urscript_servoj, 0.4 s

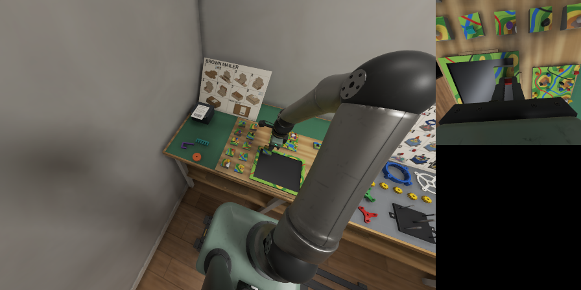R joints -3 30 7 119 -8 32 -75, 476 66 79, 1 -1 -100, 100 0 1, 15. Torso joints 526. Base. Camera -3 176 724, 51 20 -84, 37 -93 0
servoj([-0.0469, 0.5154, 0.1266, 2.0766, -0.1311, 0.5511, -1.3035])
rq_move(221)
set_torso([0.526])
set_base([0.000, 0.000, 0.0000])

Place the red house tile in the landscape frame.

servoj([-0.0610, 0.5525, 0.1270, 2.0807, -0.1321, 0.5121, -1.2839])
rq_move(255)
